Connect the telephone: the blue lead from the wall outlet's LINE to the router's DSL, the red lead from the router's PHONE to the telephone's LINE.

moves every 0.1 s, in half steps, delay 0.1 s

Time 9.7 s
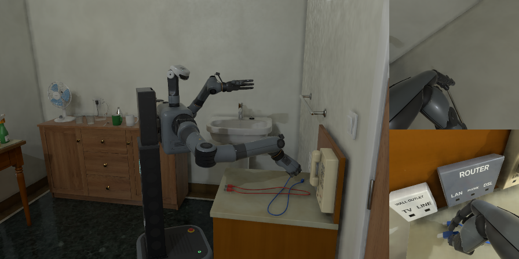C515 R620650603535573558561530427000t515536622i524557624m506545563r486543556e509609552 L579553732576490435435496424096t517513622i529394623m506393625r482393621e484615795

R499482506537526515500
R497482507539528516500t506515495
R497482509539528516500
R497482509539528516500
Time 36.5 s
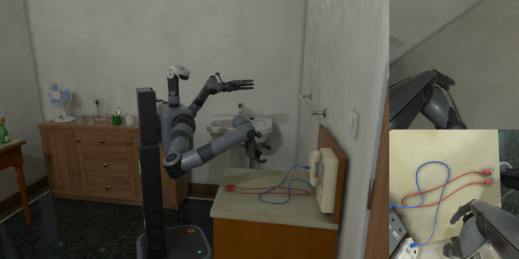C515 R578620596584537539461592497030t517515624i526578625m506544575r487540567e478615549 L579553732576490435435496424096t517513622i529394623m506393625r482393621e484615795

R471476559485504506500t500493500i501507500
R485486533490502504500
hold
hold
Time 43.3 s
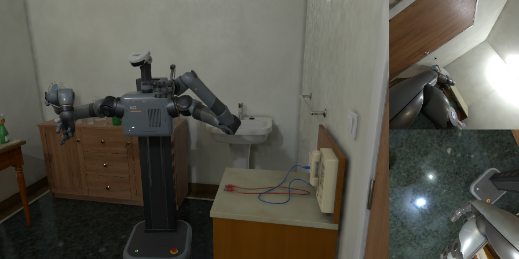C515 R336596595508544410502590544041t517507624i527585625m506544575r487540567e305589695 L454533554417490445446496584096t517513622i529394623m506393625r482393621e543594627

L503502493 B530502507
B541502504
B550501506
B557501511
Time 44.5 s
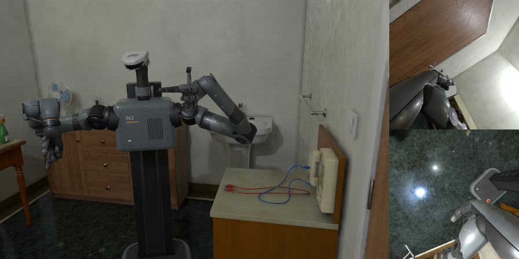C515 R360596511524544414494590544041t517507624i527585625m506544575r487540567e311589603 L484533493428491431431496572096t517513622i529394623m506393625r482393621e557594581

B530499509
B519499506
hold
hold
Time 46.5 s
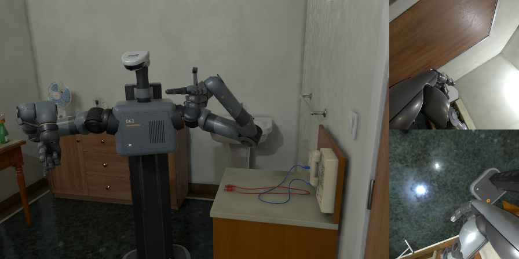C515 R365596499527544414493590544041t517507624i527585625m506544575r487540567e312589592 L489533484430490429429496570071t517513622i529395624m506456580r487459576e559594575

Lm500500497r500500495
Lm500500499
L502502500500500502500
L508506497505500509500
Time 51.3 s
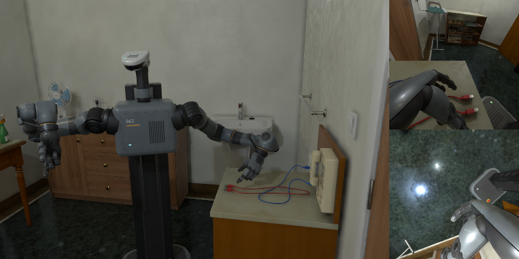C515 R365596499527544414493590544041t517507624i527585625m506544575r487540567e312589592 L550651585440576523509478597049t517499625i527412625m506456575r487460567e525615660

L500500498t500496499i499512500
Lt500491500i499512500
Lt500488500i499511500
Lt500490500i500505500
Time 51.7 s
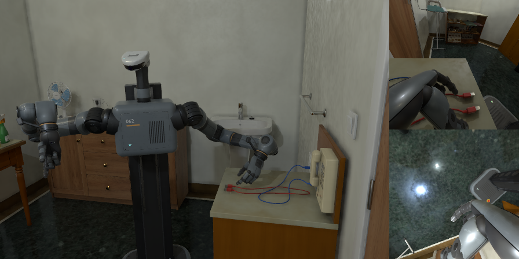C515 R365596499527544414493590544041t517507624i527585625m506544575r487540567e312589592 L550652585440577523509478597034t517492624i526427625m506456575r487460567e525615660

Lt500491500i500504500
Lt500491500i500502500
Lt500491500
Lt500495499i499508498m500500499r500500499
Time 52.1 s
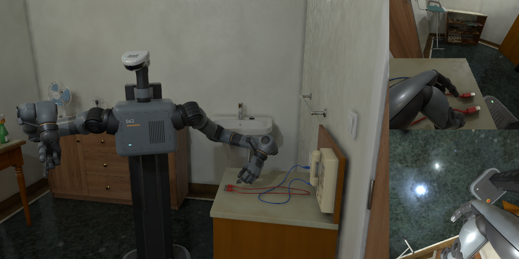C515 R365596499527544414493590544041t517507624i527585625m506544575r487540567e312589592 L550652585440577523509478597019t517480624i525432625m506456575r487460567e525615660

Lt499500500i500501500m500501500r500501500
L498502502t500499500i500501500m500501500r500500501
L489508506t501489498i500508498m500500498r500500499
L478514512t500497500i500498500m500499500r500499500
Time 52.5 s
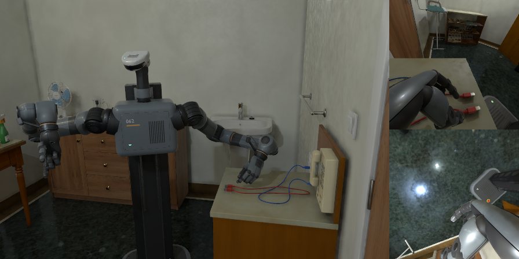C515 R365596499527544414493590544041t517507624i527585625m506544575r487540567e312589592 L550652585440577523509478597014t517476624i525435625m506457575r487460567e524615661

L468520517
L468524517r500500501e465508511
L478526512
L487524506t500501500
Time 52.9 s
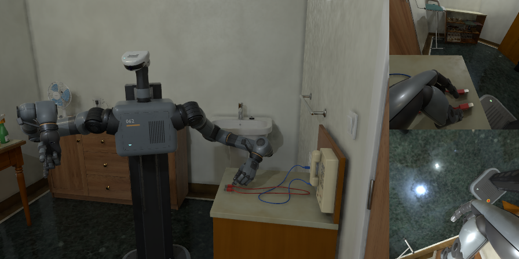C515 R364596499527544414493590544041t517507624i527585625m506544575r487540567e312589592 L544657588440577523509478597013t517474624i525433625m506456575r487460567e517616663

L494520503
L498516502
hold
hold
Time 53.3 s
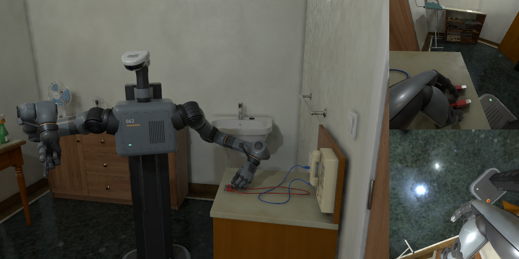C515 R365596499527544414493590544041t517507624i527585625m506544575r487540567e312589592 L542661589440577523509478597013t517474623i525433625m506456575r487460567e516616663

hold
L500502498
L500504500
L500504500
hold
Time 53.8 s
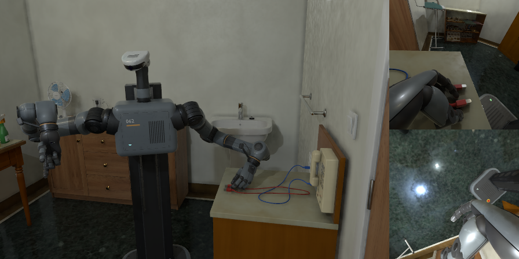C515 R364596499527544414493590544041t517507624i527585625m506544575r487540567e312589592 L542661588440577523509478597013t517474623i525434624m506456575r487460567e516616663

Li500499501
hold
Lt500497500i500500501
L498502502t500498500i500501500
Lt500492498i499507498m500500498r500500498
Lt501487497i499513496m500500497r500500497
Lt502482495i499517494m500500497r500500497
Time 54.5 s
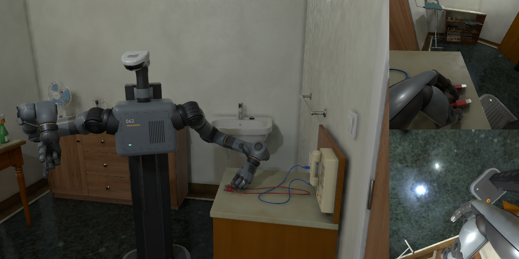C515 R365596499527544414493590544041t517507624i527585625m506544575r487540567e312589592 L542661589440577523509478597002t517467622i525441623m506456573r487460565e516616663

Lt501489497i499510496m500500497r500500497
L500500500t502487496i499513495m500500497r500500497
Lt502487496m500500497r500500497
Lt503486496i499513495m500500497r500500497
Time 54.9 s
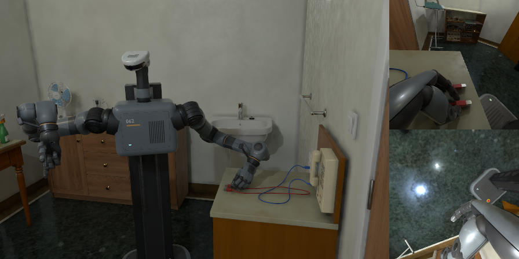C515 R365596499527544414493590544041t517507624i527585625m506544575r487540567e312589592 L542661589440577523509478597000t516465622i524443623m506456570r487460562e516616663

Li499514495m500500497r500500497
L500492500t503485495m500500497
L500480500i499515494m500500497r500499497
L500462500
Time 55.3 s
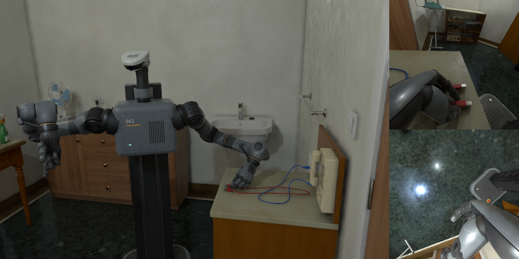C515 R365596499527544414493590544041t517507624i527585625m506544575r487540567e312589592 L542660589440577523509478597000t515464622i524442624m506456566r487460559e516616664

L502450500t504485495i499516493m500499498
L502464500r500499499
hold
hold
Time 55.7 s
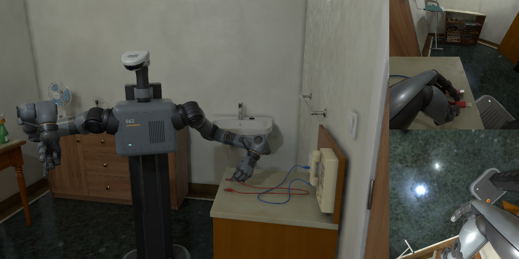C515 R365596499527544414493590544041t517507624i527585625m506544575r487540567e312589592 L542652589440577523509478597000t514463622i524443624m506455564r487458557e517614665

hold
L510492498497510492500
L519482495495520481500
L529474493493528471500
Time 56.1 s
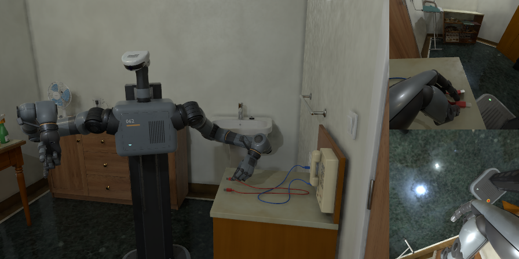C515 R365596499527544414493590544041t517507624i527585625m506544575r487540567e312589592 L545651588447581526515479597000t514463622i524443624m506455564r486458556e520613664

L535470493491534465500
L538468494490538463500
L538468494490538463500
L538468494490536463500e520486497
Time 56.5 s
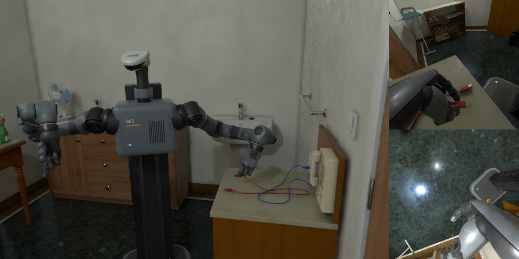C515 R365596499527544414493590544041t517507624i527585625m506544575r487540567e312589592 L555644587482594530536478591000t514463622i524443624m506455564r486458556e526608664

L538470496490536461500e514488498
L538470496490538461500
L536470496492538463500
L536472496492536463500
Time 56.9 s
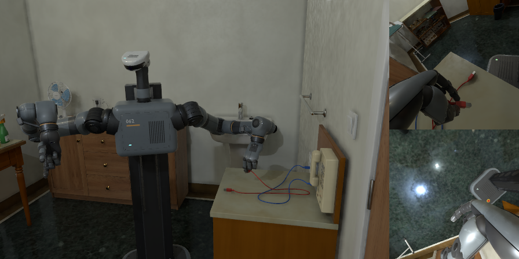C515 R365596499527544414493590544041t517507624i527585625m506544575r487540567e312589592 L563638586513596524551472581000t514463622i524443624m506455564r486458556e529605664

L538474496490538461500
L540480498490538461500e488506504
L540484498490538463500e483528497
L542490498490536463500e479528497
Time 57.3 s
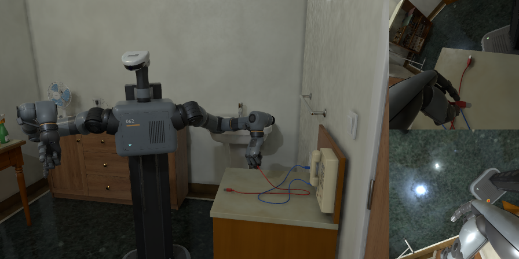C515 R365596499527544414493590544041t517507624i527585625m506544575r487540567e312589592 L573634585545589509563461567000t514463622i524443624m506455564r486458556e527606664

L544494497490536463500e474520504
L544498499490538461500e467532497
L544502499490538461500e463538496
L546508499490536463500e464528500
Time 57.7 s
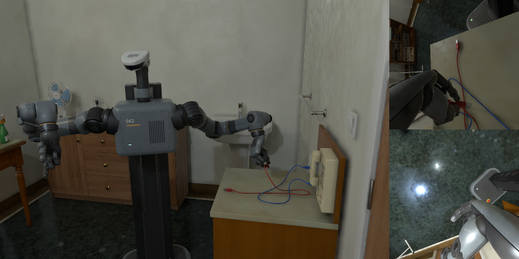C515 R365596499527544414493590544041t517507624i527585625m506544575r487540567e312589592 L583632584568573488566447553000t514463622i524443624m506455564r486458556e521613664

L548512499492536463500e464520504
L548518499492538461500e464520502
L550522498490538461500
L553526500490538461500
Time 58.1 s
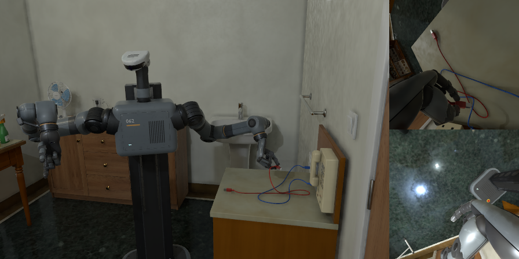C515 R365596499527544414493590544041t517507624i527585625m506544575r487540567e312589592 L594635583578550463562432539000t514463622i524443624m506455564r486458556e514617664

L552528498490538461500
L554532498490538463500
L556532497490538463500
L556532497490538461500
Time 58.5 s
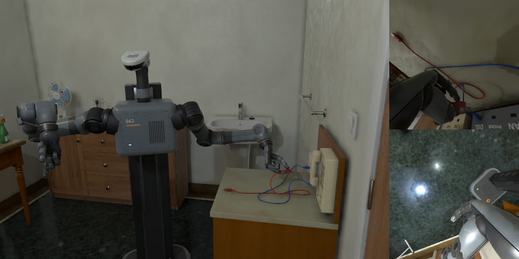C515 R365596499527544414493590544041t517507624i527585625m506544575r487540567e312589592 L607641582574522436548417527000t514463622i524443624m506455564r486458556e510623660

L554530498490536461500
L548526499491530467500e514520474
L538518498492524475500
L520510499496514486500
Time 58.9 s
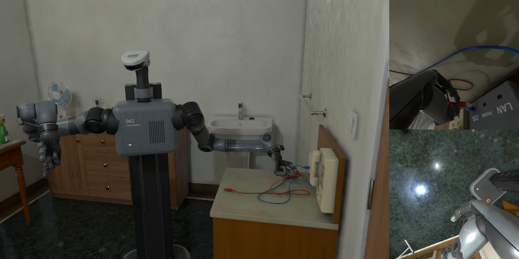C515 R365596499527544414493590544041t517507624i527585625m506544575r487540567e312589592 L616645581562504422536410524000t514463622i524443624m506455564r486458556e513628654

L506502499499504494500
hold
hold
hold
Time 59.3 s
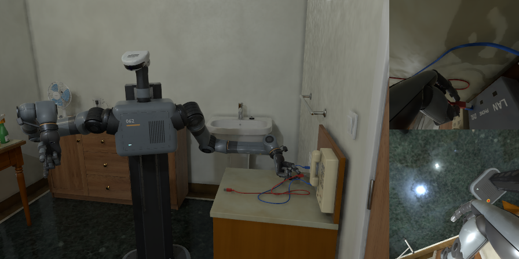C515 R364596499527544414493590544041t517507624i527585625m506544575r487540567e312589592 L617645581561502421533409524000t514463622i524443624m506455564r486458556e514628653

L514506496499500506500
L525512494498500512500
L531512491496502513500
L529512491496502513500
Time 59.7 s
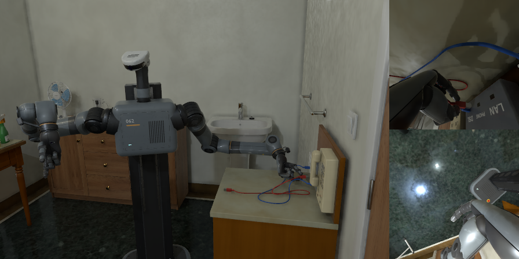C515 R365596499527544414493590544041t517507624i527585625m506544575r487540567e312589592 L621648580560504420540412525000t514463622i524443624m506455564r486458556e519628651

L519506493
hold
hold
L498500502
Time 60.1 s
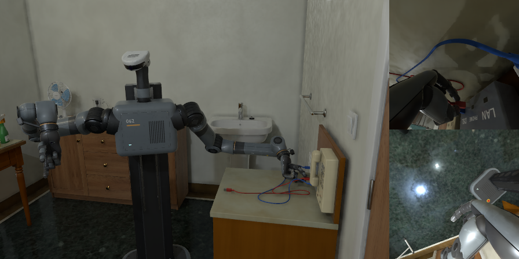C515 R365596499527544414493590544041t517507624i527585625m506544575r487540567e312589592 L623648579560506420543413526000t514463622i524443624m506455564r486458556e522627650

hold
L504500499502498500500
L506500499
L506500499502500500500
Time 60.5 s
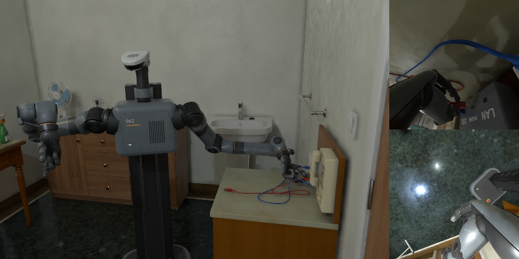C515 R365596499527544414493590544041t517507624i527585625m506544575r487540567e312589592 L624649579560506420542413525000t514463622i524443624m506455564r486458556e522627650

L504500499
L503498495
L501498494
L501500496494500501500
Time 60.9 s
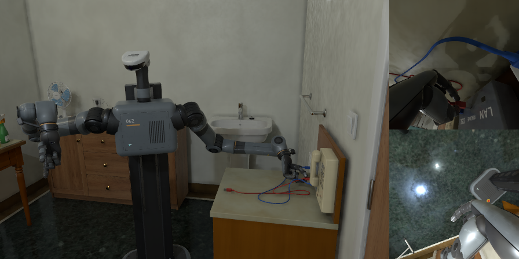C515 R365596499527544414493590544041t517507624i527585625m506544575r487540567e312589592 L625648578560507420542413525000t514463622i524443624m506455564r486458556e523627649

L504500499492498501500
L504500501504500499500
L504498501516502498500
L502498500510500498500
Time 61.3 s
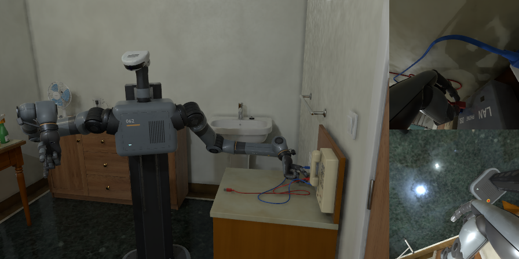C515 R365596499527544414493590544041t517507624i527585625m506544575r487540567e312589592 L625648578560508420542412523000t514463622i524443624m506455564r486458556e524626650

L502502500496498501500
hold
L502500500496500501500
hold
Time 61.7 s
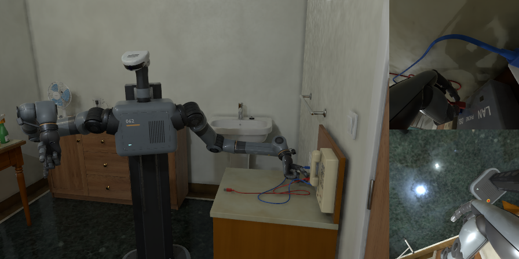C515 R365596499527544414493590544041t517507624i527585625m506544575r487540567e312589592 L625649578560507421542413525000t514463622i524443624m506455564r486458556e524626649

hold
L507502507496518503500t505482493i498519491r500499500
L512504512493532507500t506478491i498523489
L519502507494524513500t506477491
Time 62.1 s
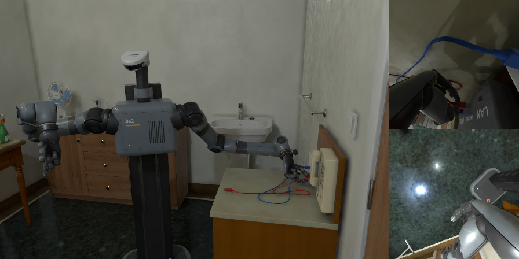C515 R364596499527544414493590544041t517507624i527585625m506544575r487540567e312589592 L626649579550506414547415522000t513462622i524443624m506455564r486457556e529625647

L522498499497508517500
L521496495498502514500t508478491i498524488
L519496491498500510500
L519496491
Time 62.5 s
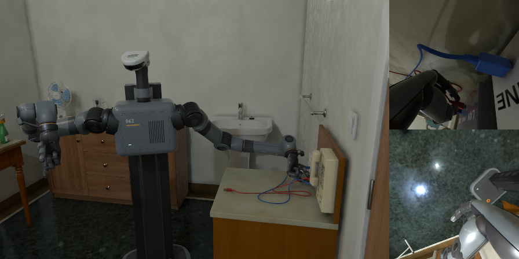C515 R364596499527544414493590544041t517507624i527585625m506544575r487540567e312589592 L629649580546509411557421522000t511459621i525442624m506455564r486457556e535622644

hold
hold
hold
L502502498507498479500
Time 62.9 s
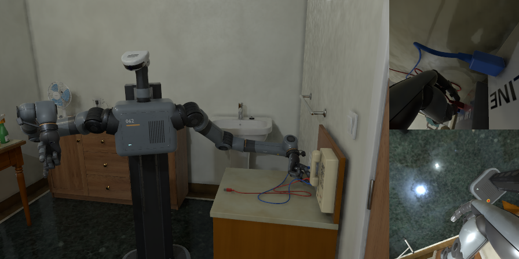C515 R364596499527544414493590544041t517507624i527585625m506544575r487540567e312589592 L629649579546509411558421522000t511459621i525442624m506455564r486457556e536622644

L496504501512498460500e460520518
L494504503507500469500
L495502505502500488500
hold
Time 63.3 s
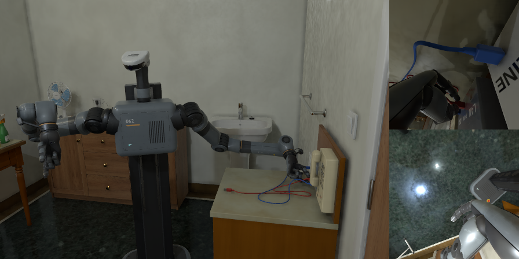C515 R365596499527544414493590544041t517507624i527585625m506544575r487540567e312589592 L629649579547505412541411517000t513461622i524442624m506455564r486457556e530625646

hold
Lt506478490
hold
Lt505483493i499519492
L498500502t502494498i500506498
L500500502t500501500i500499500
Li500499500
Lt501502500i500499500
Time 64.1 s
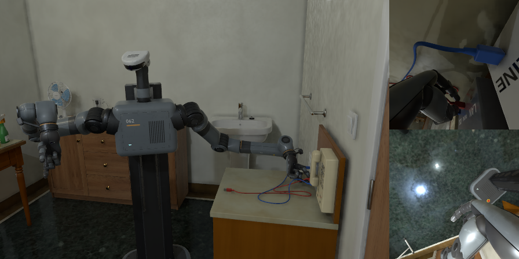C515 R365596499527544414493590544041t517507624i527585625m506544575r487540567e312589592 L629649580548505412541411517000t512463622i525440625m506455564r486457556e530625646

Lt501502500i500498500
L500500500t501507500i500494499m500501502r500501502
Lt503511501i501493500m500501505r500501505
Lt503509501i500495500m500500506r500501505
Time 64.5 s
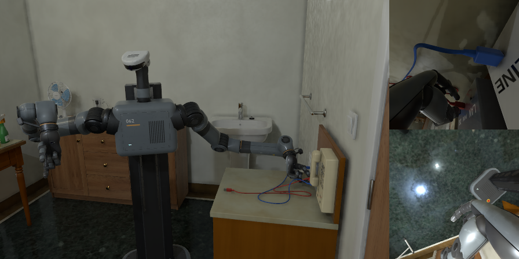C515 R365596499527544414493590544041t517507624i527585625m506544575r487540567e312589592 L629649580548505412541411517005t513467622i525437624m506455565r486457558e530625646

Lt503505501m500500506r500501505
L498500502m500500505r500501505
L492500515m500501505r500501504
L483496531r500501503
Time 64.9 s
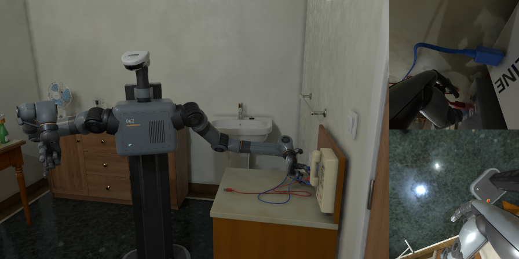C515 R365596499527544414493590544041t517507624i527585625m506544575r487540567e312589592 L628649580548505412541411517014t516475623i525433624m506456572r487459564e530625647

L473486547
L466472552
L460454543503496504500
L457444525504488512500
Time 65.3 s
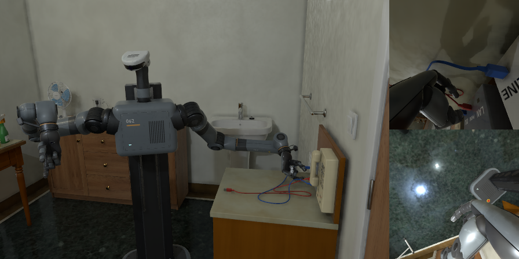C515 R365596499527544414493590544041t517507624i527585625m506544575r487540567e312589592 L622645590548505413541411517013t516475623i525433624m506456575r487460566e522622655

L455456507507478521500
L452478493511470531500e470482531
L451490487513466534500
L453494485513466534500
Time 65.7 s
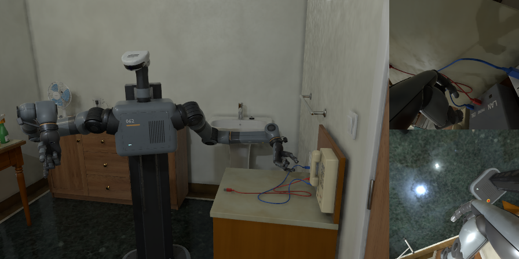C515 R365596499527544414493590544041t517507624i527585625m506544575r487540567e312589592 L613638591561521424553418520013t516475623i525433624m506456575r487460566e516618662

L453494485513466534500
L453494485514464536500e504482512
L453492485514464536500e510496498
L455492485514464536500e518492497
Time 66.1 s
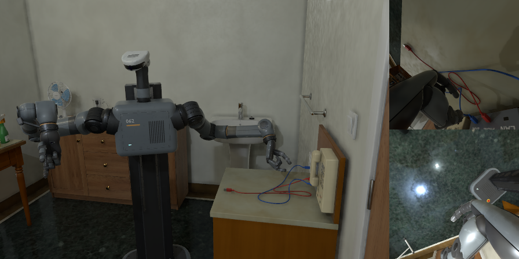C515 R365596499527544414493590544041t517507624i527585625m506544575r487540567e312589592 L603637589570544444566431529013t516475623i525433624m506456575r487460566e515614665

L455494485514464536500e524490496
L457496484514464536500e526504486
L457498484514464536500e529506481
L459500484514464536500e534496485
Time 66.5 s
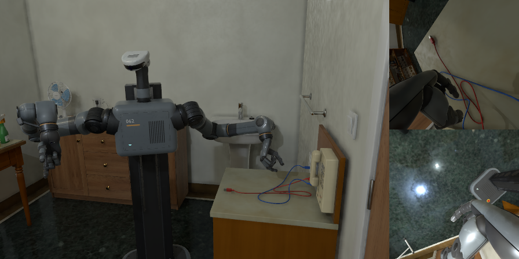C515 R365596499527544414493590544041t517507624i527585625m506544575r487540567e312589592 L593637586567567469573446541013t516475623i525433624m506456575r487460566e521613663

L459502484513464534500
L457504486515464534500
L459504486514464536500
L459506484514464536500
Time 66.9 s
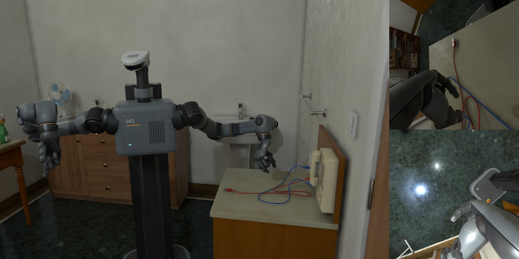C515 R365596499527544414493590544041t517507624i527585625m506544575r487540567e312589592 L583638584552585493572460556013t516475623i525433624m506456575r487460566e528612660

L459510486514464536500e530488487
L461512486513464534500e525488490
L461514486513464534500
L459514486514464536500
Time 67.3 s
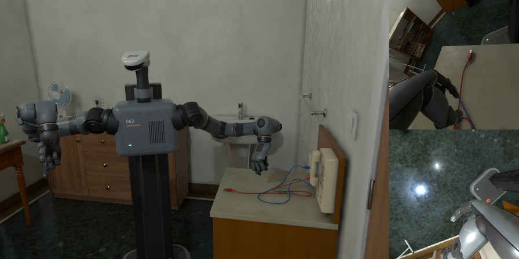C515 R365596499527544414493590544041t517507624i527585625m506544575r487540567e312589592 L574641581528595513564472571013t516475623i525433624m506456575r487460566e533610657

L462516488513464534500
L462518488513464534500
L462522488513464534500
L462522488514464536500
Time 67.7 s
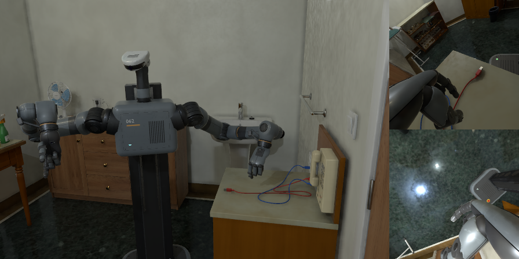C515 R365596499527544414493590544041t517507624i527585625m506544575r487540567e312589592 L564645579497596526549479584013t516475623i525433624m506456575r487460566e535613654

L462522488513466534500
L460522490513464534500e495500505
L460524490513464534500e491498509
L462524492513464534500
